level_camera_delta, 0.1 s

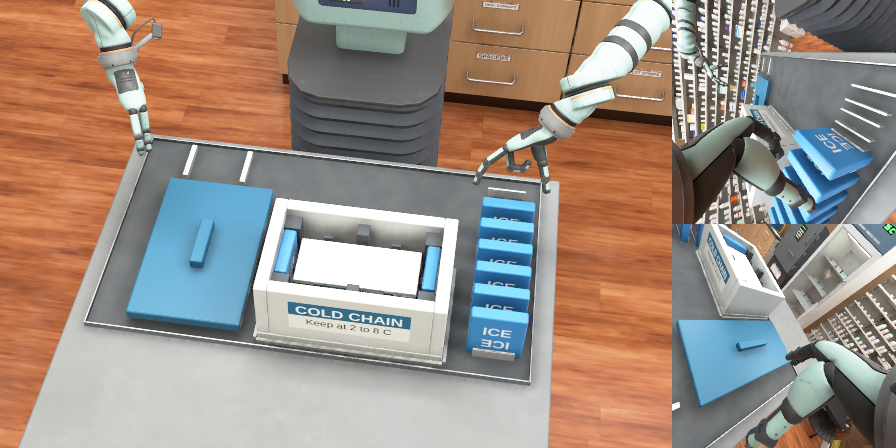R -339 1376 1383, 0 100 0, 29 0 -96, 81, tips 13 -16 101, 17 93 103, 3 95 103. L 316 1422 1290, -2 87 -50, 98 -10 -20, 64, tips 10 5 105, 16 -29 61, 3 -113 98. Base. Camera 1579, 0 76 65, 100 0 0

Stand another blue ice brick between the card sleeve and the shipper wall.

R500500500t500500500i500501499m500500500 L507516501500503499501t500500500 B500500500
